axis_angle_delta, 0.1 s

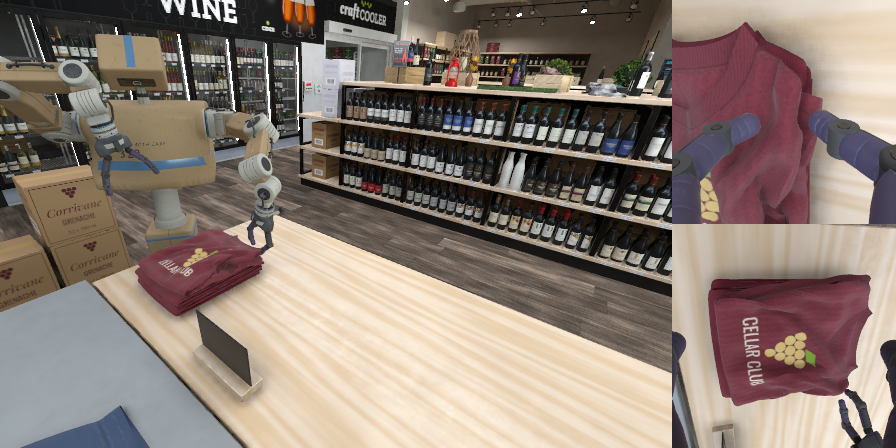R 314 -15 1141, -13 20 -97, -55 80 24, 126, tips 0 -74 146, 0 74 147. L 429 340 919, -25 -17 -95, 79 53 -31, 32, tips 0 25 146, 0 -24 146. Base. Camera 1406 293 1469, -85 29 -44, 30 95 3

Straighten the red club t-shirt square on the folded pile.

right position: 0.0 0.0 0.0; index: 0.0 0.0 0.0
left position: 0.1 0.1 0.9; rotation: 0.78 -0.62 -0.01 1.0; thumb: 0.0 0.0 0.0; index: 0.0 -0.1 0.0
base: 0.0 0.0 0.0
